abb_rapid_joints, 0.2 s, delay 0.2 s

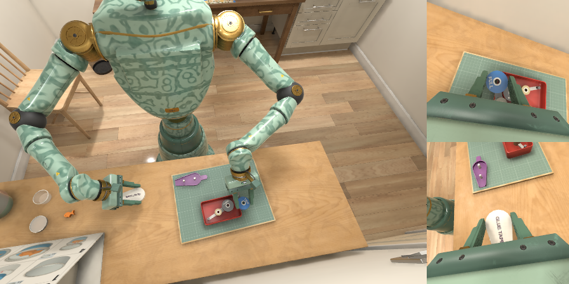R joints 61 46 -72 88 -99 72 -86, 479 -162 933, -3 61 -79, 100 6 1, 54. L joints 65 44 -81 100 53 -79 -85, 572 233 942, 62 7 -78, 11 -99 0, 45. Torso joints 393. Base. Camera 725 76 1727, -47 9 -88, 15 99 2
T_ROB_R: MoveAbsJ [60.6,46.4,-72.1,87.9,-98.6,72.5,-85.7], vmax, fine, tool0;
T_ROB_R: g_MoveTo 54.2;
T_ROB_L: MoveAbsJ [65.2,44.3,-81.4,100.4,52.7,-78.8,-84.6], vmax, fine, tool0;
T_ROB_L: g_MoveTo 44.9;
Set_torso [393.4];
Set_base [0.0,0.0,0.0];

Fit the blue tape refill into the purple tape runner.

T_ROB_R: g_MoveTo 44.3;
T_ROB_L: MoveAbsJ [63.6,30.4,-80.0,99.8,59.6,-109.5,-52.6], vmax, fine, tool0;
T_ROB_L: g_MoveTo 34.9;
Set_base [0.1,0.0,0.0];
